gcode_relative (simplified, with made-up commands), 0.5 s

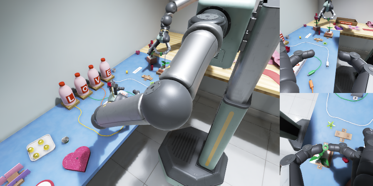R 399 -139 956, -14 61 -78, 97 24 1, 7, tips 0 -15 128, 23 82 143, 0 10 131, -23 81 144. L 350 319 993, 13 -98 -14, -99 -14 0, 46, tips 0 33 129, 23 -96 135, 0 -31 131, -23 -103 129. Base. Camera -28 801 1492, 42 -63 -65, -85 -52 -4

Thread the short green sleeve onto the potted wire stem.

T1 G91 G1 X-19.7 Y-16.4 Z2.9 A0.3 B0.5 C2.3 S0.0
T1 M100 (index) 0.0 0.4 -0.7
T1 M100 (middle) 0.0 -0.9 -0.8
T1 M100 (ring) 0.0 0.3 -0.3
T2 G91 G1 X-0.2 Y-0.3 Z0.2 A0.0 B0.0 C0.0 S46.5
